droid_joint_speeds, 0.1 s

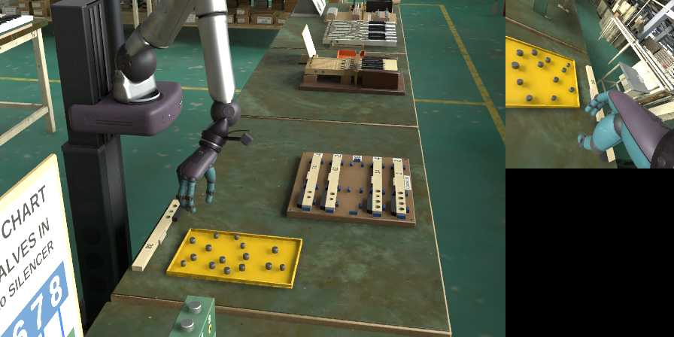R joints 18 42 -15 120 126 -34 -36, 308 -281 879, 0 0 -100, -55 -84 0, 45, tips 15 17 125, 24 77 126, 6 77 125, -10 40 66, -21 38 59. Torso joints 739. Base. Camera 697 -1621 1621, -17 89 -42, 98 18 0

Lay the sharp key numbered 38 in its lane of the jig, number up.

[0.48, 0.12, 0.10, -0.36, 0.65, -0.47, 0.00, 0.53, 0.000, 0.000, 0.000, 0.000, 0.000, 0.000, 0.000, 0.000, 0.000, 0.000, 0.000, 0.000, 0.000, 0.000, 0.000, 0.000, 0.000, 0.000, 0.00]
